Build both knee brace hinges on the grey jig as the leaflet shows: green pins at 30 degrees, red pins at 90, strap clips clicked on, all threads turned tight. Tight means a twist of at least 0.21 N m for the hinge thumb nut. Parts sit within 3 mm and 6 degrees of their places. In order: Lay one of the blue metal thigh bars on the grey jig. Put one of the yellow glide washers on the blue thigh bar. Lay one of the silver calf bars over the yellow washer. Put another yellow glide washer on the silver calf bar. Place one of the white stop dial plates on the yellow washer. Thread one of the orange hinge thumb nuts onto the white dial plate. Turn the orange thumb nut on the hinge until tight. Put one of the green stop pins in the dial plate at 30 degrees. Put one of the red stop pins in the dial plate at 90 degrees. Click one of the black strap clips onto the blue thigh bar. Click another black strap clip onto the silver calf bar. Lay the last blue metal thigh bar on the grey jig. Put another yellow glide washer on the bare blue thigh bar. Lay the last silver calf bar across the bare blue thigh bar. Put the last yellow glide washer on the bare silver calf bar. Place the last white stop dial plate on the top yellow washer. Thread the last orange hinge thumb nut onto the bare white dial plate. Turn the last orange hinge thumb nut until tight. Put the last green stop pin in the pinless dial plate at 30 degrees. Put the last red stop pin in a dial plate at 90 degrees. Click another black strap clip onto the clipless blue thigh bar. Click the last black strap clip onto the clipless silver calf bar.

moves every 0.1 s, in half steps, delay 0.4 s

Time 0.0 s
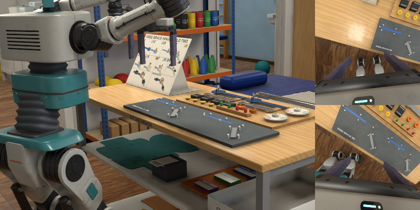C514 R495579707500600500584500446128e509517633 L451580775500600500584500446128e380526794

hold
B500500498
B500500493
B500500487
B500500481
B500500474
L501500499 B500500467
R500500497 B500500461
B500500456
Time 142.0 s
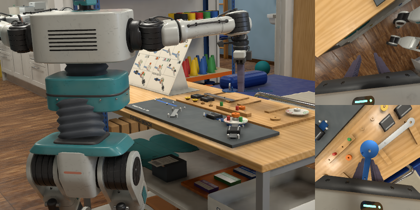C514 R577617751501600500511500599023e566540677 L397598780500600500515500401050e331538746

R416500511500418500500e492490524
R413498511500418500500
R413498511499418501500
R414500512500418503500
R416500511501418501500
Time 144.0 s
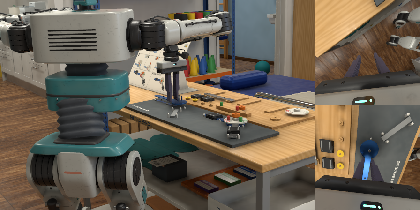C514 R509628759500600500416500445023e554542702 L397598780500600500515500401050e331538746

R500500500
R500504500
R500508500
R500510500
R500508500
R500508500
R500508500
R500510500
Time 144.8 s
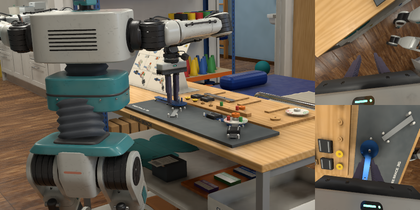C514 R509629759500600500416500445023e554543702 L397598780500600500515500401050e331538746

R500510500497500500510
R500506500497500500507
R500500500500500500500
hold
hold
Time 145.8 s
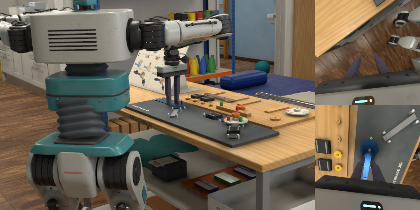C514 R509631759499600501416500445030e554544702 L397598780500600500515500401050e331538746

R501450501500502500500
R504438504500508500508
R517448522500528500500
R532468541500550500500
R543484560500574500500
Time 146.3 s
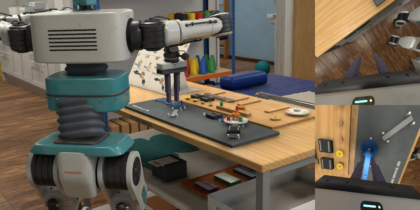C514 R509625759499600501416500446030e555541701 L397598780500600500515500401050e331538746

R553494571499590501500
R553500568499586501500e474498531
R544502558500572500500
R532504544501554499500
R522510531501538499500
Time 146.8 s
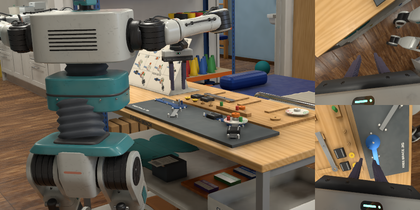C514 R519616772499600500400499498038e552539705 L397598780500600500515500401050e331538746

R513516518501522499500
R507520507501510499500
R503512503
hold
hold
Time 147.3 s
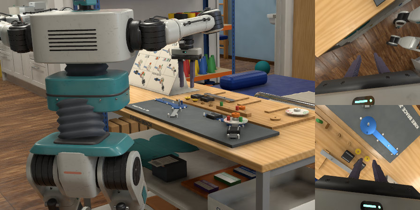C514 R527619783499600500410499544038e547540710 L397598780500600500515500401050e331538746

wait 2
R499510501
R499522501
R499534499
R500540500
R500536500
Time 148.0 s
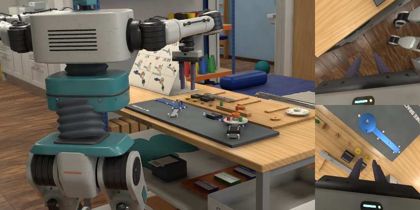C514 R527620783499600501411499545038e546541711 L397598780500600500515500401050e331538746

R500526500
R500512500500498500500
hold
hold
R500500500500500500462
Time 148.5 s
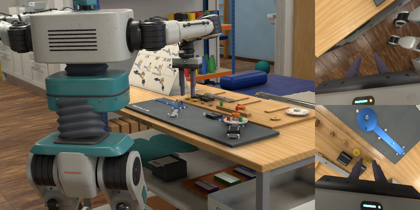C514 R527629783499600501411499545038e546546712 L397598780500600500515500401050e331538746

hold
hold
hold
hold
hold
hold
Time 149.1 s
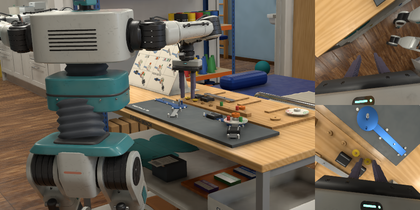C514 R527630783499600501410499544026e545546712 L397598780500600500515500401050e331538746

hold
R500488500
R500476500
R500460500
R499448493
R492454473
R483468451
R474482424
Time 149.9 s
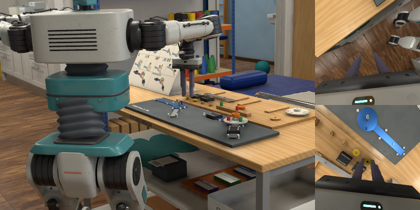C514 R527627783499600501410499544026e546544711 L397598780500600500515500401050e331538746

R468492405
R470498406497502500500e537490445
R473502419e525490459
R479504441
R487504461499500501500
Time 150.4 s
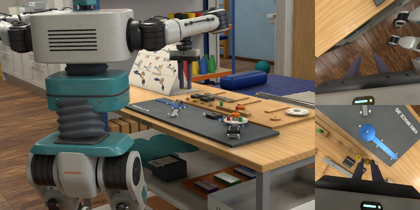C514 R522617770500600502410499544026e556539700 L397598780500600500515500401050e331538746

R493506474
R494508481
R494510484
R496514487
R498516491
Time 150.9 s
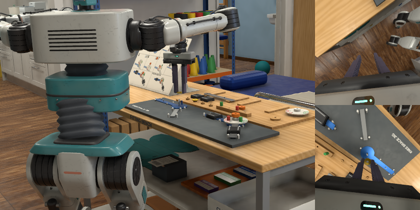C514 R517618753500600501411499545026e560538691 L397598780500600500515500401050e331538746

R499514496
R500508500
hold
hold
hold
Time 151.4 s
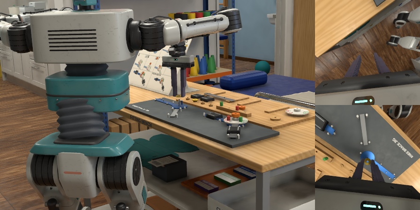C514 R516621749500600501411499545026e561539690 L397598780500600500515500401050e331538746

hold
R500502500
R500506500
R500510500
R501510501
R500510500
R500510500
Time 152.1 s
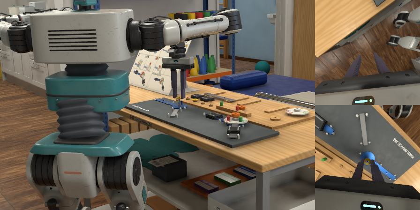C514 R516622749500600501411499545026e561540690 L397598780500600500515500401050e331538746

R500510500
R500510500
R500512500
R500512500
R500510500
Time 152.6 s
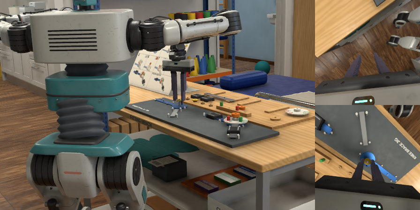C514 R516625749500600501411499545026e561541691 L397598780500600500515500401050e331538746

R500510500
R500510500
R500510500
R500510500
R500510500
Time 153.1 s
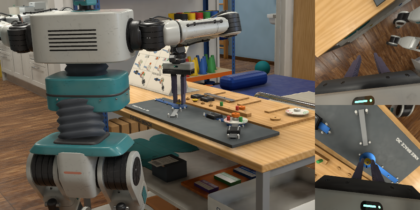C514 R516628749500600501411499545026e561542691 L397598780500600500515500401050e331538746

R500508500500500500510
R500504500500500500507
hold
hold
hold
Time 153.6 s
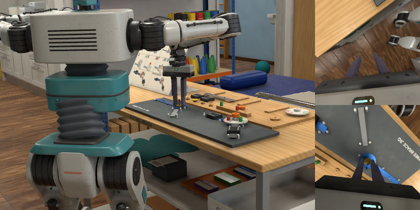C514 R516631749500600501411499545026e560543692 L397598780500600500515500401050e331538746

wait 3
R500490500
R500474500
R501454501
R504442504500496500503e502470493
R519448518500486500500
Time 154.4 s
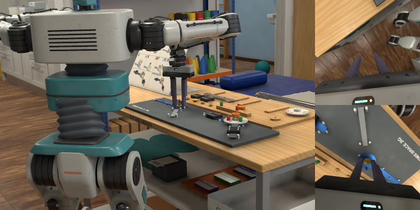C514 R516630749500600500411500545033e560543692 L397598780500600500515500401050e331538746

R538464533500472500500
R559482554500456500500
R577492571499444499500
R586500578499438499500
R589502581501436499500
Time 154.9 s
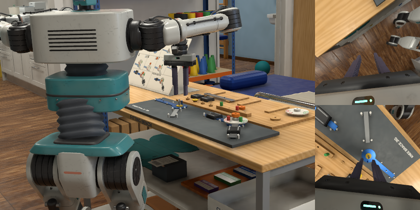C514 R520618753500600501406499535033e561538690 L397598780500600500515500401050e331538746

R588500580501436499500
R582500574501440499500
R566502562501450499500
R551504548503462497500
R536506535503472497500
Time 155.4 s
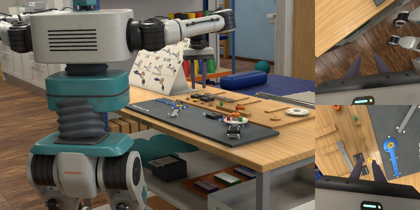C514 R543617774499600500402499478036e555540701 L397598780500600500515500401050e331538746

R526510523501482499500
R515516514501490499500
R507518507
R504512504500498497500
hold
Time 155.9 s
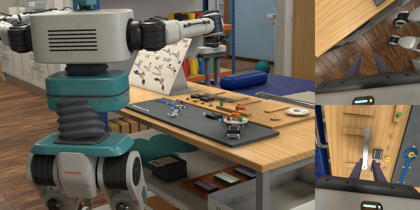C514 R556618786499600500415499447036e545544712 L397598780500600500515500401050e331538746

hold
hold
hold
R500510500
R500520500
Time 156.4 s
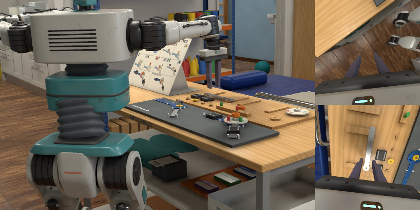C514 R557620787500600500416500445036e544545713 L397598780500600500515500401050e331538746

R499534499
R500540500
R500536500
R499526501
R500512500
hold
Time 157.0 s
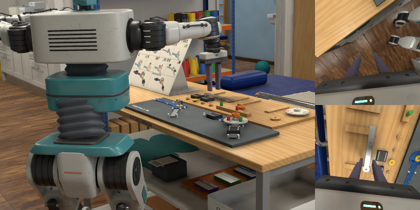C514 R557625787500600500416500445036e543547714 L397598780500600500515500401050e331538746

hold
R500500500500500500464
hold
hold
hold
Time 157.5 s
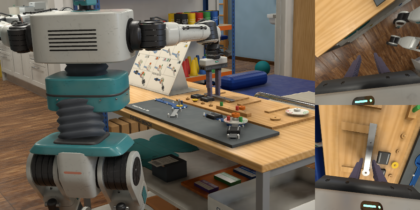C514 R557630787500600500416500445036e543550714 L397598780500600500515500401050e331538746

hold
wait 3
R500488500
R500474500
R500456500
R496446496500502500500
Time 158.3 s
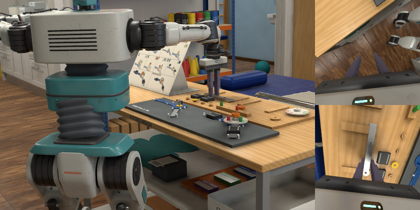C514 R557630787500600500416500445023e543550714 L397598780500600500515500401050e331538746

R480452478500510500500
R463468458499520501500
R447484438499528501500e550474442
R435494424500534503500e550474433
R425498417500538503500e543482434
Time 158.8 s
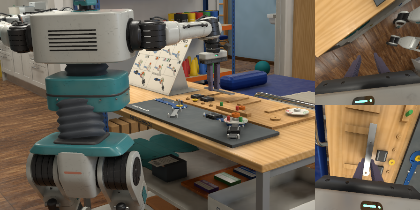C514 R556620786500600501415501447023e547544710 L397598780500600500515500401050e331538746

R421500412499540501500e534492442
R419502409497540503500
R419500409497542503500
R427500415499540501500
R433500426499534501500
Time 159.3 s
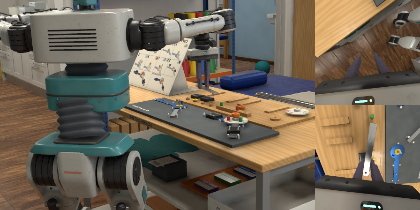C514 R539617767500600502403501474023e560539693 L397598780500600500515500401050e331538746

R448502442497526503500
R463502458499520501500
R475504472499512501500
R484506482499508501500
R489510488499506501500
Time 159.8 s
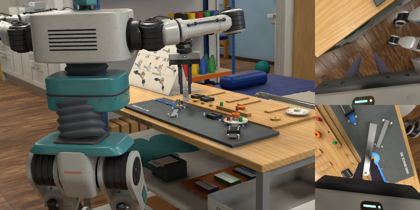C514 R519617744500600501400500510023e564539684 L397598780500600500515500401050e331538746

R491512490500504500500
R493514493500504500500e497498505
R497516497
hold
R500504500
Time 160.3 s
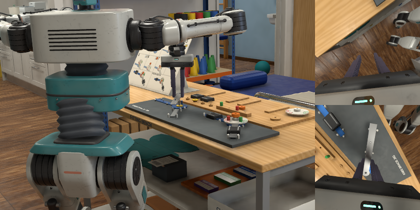C514 R514619738499600501402499519023e564539683 L397598780500600500515500401050e331538746

hold
hold
hold
hold
R499504501
R499508501
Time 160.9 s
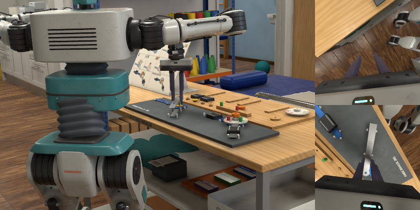C514 R513622737499600501402499521023e564540683 L397598780500600500515500401050e331538746

R500510500
R500510500
R500510500
R500508500
R500508500
R500510500
R500510500
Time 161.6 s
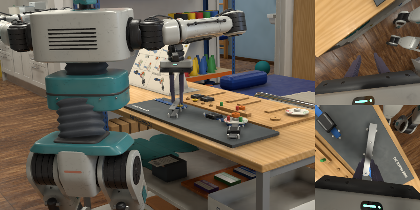C514 R513624737499600501402499521023e564541684 L397598780500600500515500401050e331538746

R500510500
R500510500
R500510500
R500508500
R499508499
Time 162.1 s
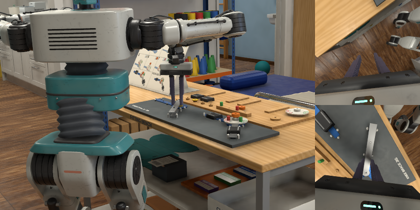C514 R513627737499600500402499521023e564542684 L397598780500600500515500401050e331538746

R499510499
R500508500500500500510
R499504501500500500507
hold
R500500500
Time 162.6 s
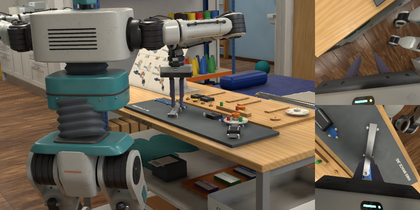C514 R513629737500600500402499521023e564543685 L397598780500600500515500401050e331538746

hold
hold
hold
hold
R500488500
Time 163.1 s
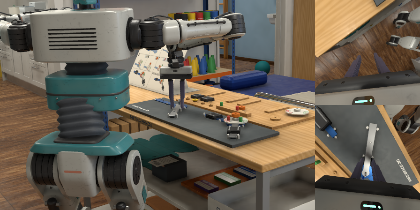C514 R513630737500600500402500521030e564543685 L397598780500600500515500401050e331538746

R500474500
R501458501
R504448504500500500508
R514454522500504500500
R526466544499510499500
R540482569499516499500e487484528
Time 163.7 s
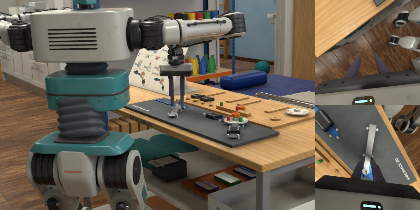C514 R513625738500600501402499521030e564541684 L397598780500600500515500401050e331538746

R553494586500520500500
R557496591500520500500
R555500585500518500500
R544502570501514499500
R531504553501512499500
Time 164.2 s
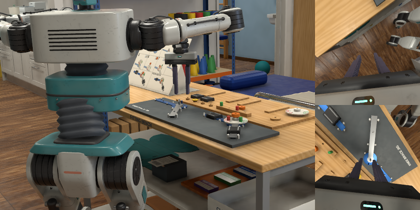C514 R522617752500600500405500532038e562538689 L397598780500600500515500401050e331539746

R522506537501508499500
R517512525501506499500
R511516515
R504518507
hold
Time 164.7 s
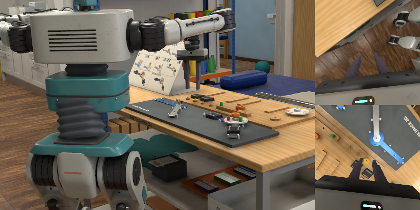C514 R533617769500600499410500544038e556539699 L397598780500600500515500401050e331538746

R500504500
hold
hold
hold
R500510500
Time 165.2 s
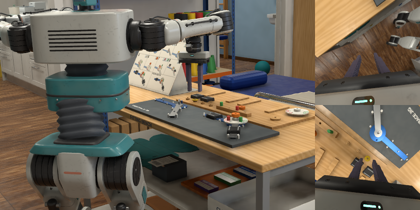C514 R534620772500600500411500545038e555540700 L397598780500600500515500401050e331539746

R500520500
R500532500
R500540500
R500536500
R500524500
R500512500
hold
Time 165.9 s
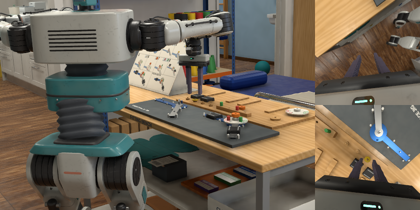C514 R534626772500600500411500545038e555543701 L397598780500600500515500401050e331539746

hold
R499498501500500500462
hold
hold
hold
hold
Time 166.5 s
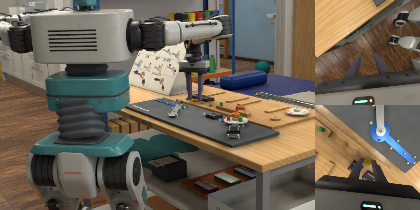C514 R534630772500600500411500545038e555545701 L397598780500600500515500401050e331539746

hold
hold
hold
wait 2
R500488500
R500474500
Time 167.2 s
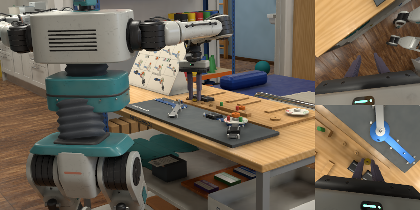C514 R534630772500600500411500545026e554545701 L397598780500600500515500401050e331539746

R499456499e503478495
R495448491e506472489
R479454473e511474482
R462470451
R447486435
R442494429
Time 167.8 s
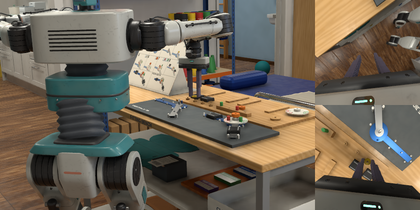C514 R534623771500600500411500545026e555541700 L397598780500600500515500401050e331538746

R452500441
R465504458
R476506473
R484506482
R489510485
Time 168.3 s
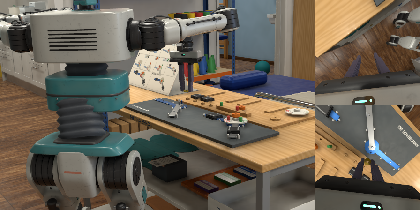C514 R522617756501600501411500545026e560538692 L397598780500600500515500401050e331538746

R492512488
R495514494
R496516498
hold
hold
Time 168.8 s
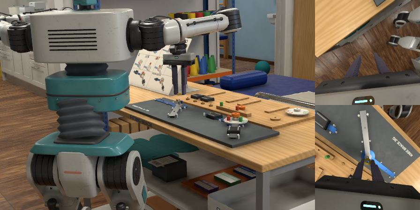C514 R516619750500600500411500545026e561539690 L397598780500600500515500401050e331538746

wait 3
R500502500
R500506500
R500510500
R500510500
R500510500
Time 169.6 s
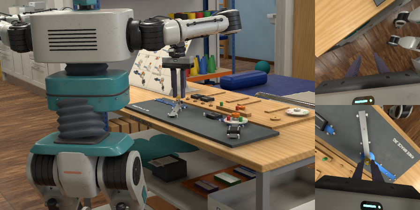C514 R516622749500600500411500545026e561540691 L397598780500600500515500401050e331538746

R500510500
R500510500
R500510500
R500510500
R500510500
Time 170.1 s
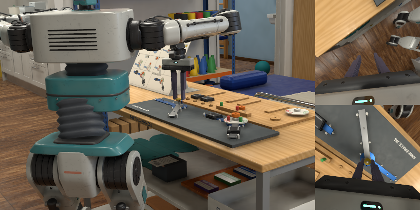C514 R516624749500600500411500545026e561541691 L397598780500600500515500401050e331538746

R500510500
R500510500
R500508500
R500508500
R500508500500500500510
